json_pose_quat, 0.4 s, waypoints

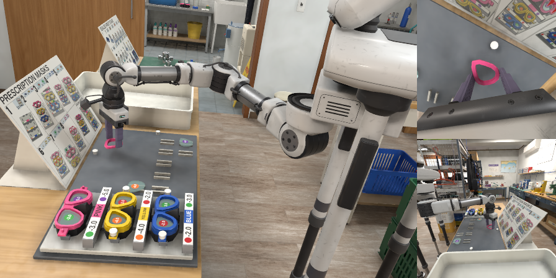R 819 44 64, 0 0 -100, 86 -50 0, 56. Base. Camera 252 901 619, 25 -85 -46, -94 -33 11
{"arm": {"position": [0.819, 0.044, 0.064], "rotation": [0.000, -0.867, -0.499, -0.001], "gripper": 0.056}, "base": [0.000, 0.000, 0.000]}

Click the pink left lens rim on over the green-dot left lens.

{"arm": {"position": [0.786, 0.147, 0.085], "rotation": [-0.001, -0.982, -0.188, -0.001], "gripper": 0.047}}
